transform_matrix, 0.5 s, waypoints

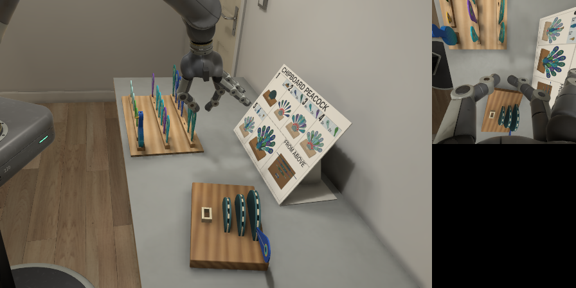R 476 388 213, 6 19 -98, 89 42 14, 14, tips 0 -20 176, 30 125 157, 0 17 178, -30 125 157. Base. Camera 672 -567 694, -12 84 -53, 97 21 11
matrix: -0.443 0.895 0.057 0.476 0.884 0.425 0.195 0.388 0.150 0.137 -0.979 0.213; gripper: 0.014; thumb: 0.000 -0.020 0.176; index: 0.030 0.125 0.157; middle: 0.000 0.017 0.178; ring: -0.030 0.125 0.157
base: 0.000 0.000 0.000

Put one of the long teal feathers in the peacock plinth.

matrix: -0.475 0.873 0.106 0.431 0.880 0.471 0.064 0.487 0.005 0.124 -0.992 0.191; thumb: 0.000 -0.020 0.175
base: 0.000 0.000 0.001
